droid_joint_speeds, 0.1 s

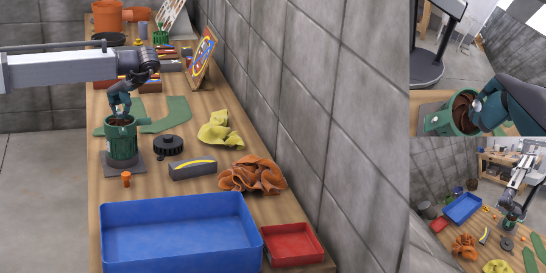R joints -21 89 282 30 -112 -125, 656 312 184, 0 0 -100, -88 48 0, 3, tips 15 30 122, 15 64 122, 7 33 70, -8 29 65, -17 31 56. Torso joints 699. Base. Camera 981 -1387 990, -2 89 -46, 100 3 1

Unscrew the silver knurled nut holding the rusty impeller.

[0.00, 0.00, 0.000, 0.00, 0.00, 0.00, 0.96, 0.000, 0.000, 0.000, 0.000, 0.000, 0.000, 0.000, 0.000, 0.000, 0.000, 0.000, 0.000, 0.000, 0.000, 0.000, 0.000, 0.000, 0.000, 0.00]
